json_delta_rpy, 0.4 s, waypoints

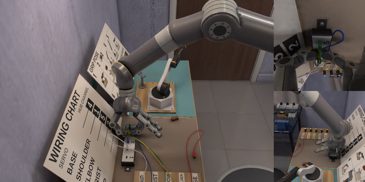R 674 243 41, -17 35 -92, -93 -35 4, 11, tips 0 -19 158, 30 125 157, 0 15 160, -30 125 157. Camera 321 830 888, 34 -66 -66, -91 -42 -5

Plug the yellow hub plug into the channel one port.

{"arm": {"position": {"x": 0.1, "y": 0.1, "z": -1.0}, "grip": 0.00, "thumb": {"thumb_x": 0.0, "thumb_y": 3.1, "thumb_z": 0.0}, "index": {"index_x": 0.0, "index_y": -0.6, "index_z": 0.5}, "middle": {"middle_x": 0.0, "middle_y": -4.9, "middle_z": -1.5}, "ring": {"ring_x": 0.0, "ring_y": 0.2, "ring_z": 0.1}}}
